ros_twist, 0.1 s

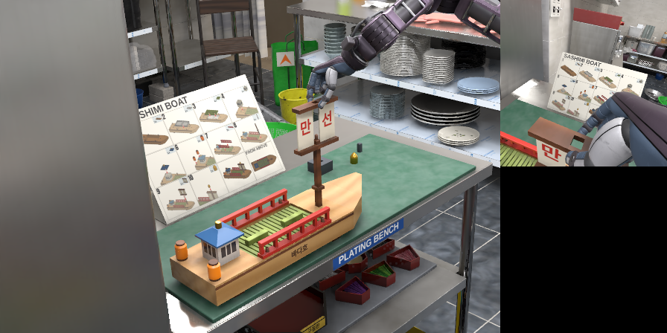R 549 101 1153, 19 47 -86, 93 -37 0, 11, tips 13 22 105, 13 54 106, 6 37 56, -8 35 49, -18 34 45. Base. Camera -49 1428 1673, 46 -78 -42, -88 -48 -7

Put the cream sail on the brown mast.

twist: {linear: {x: 0.001, y: -0.008, z: -0.087}, angular: {x: -0.01, y: -0.08, z: 0.00}}
gripper: {position: 0.000}
thumb: {thumb_x: -0.010, thumb_y: -0.012, thumb_z: -0.002}
index: {index_x: 0.000, index_y: 0.000, index_z: 0.000}
middle: {middle_x: 0.000, middle_y: 0.000, middle_z: 0.000}
ring: {ring_x: 0.000, ring_y: 0.000, ring_z: 0.000}
little: {little_x: 0.000, little_y: 0.000, little_z: 0.000}
cmd_vel: {linear: {x: 0.000, y: 0.000}, angular: {z: 0.00}}
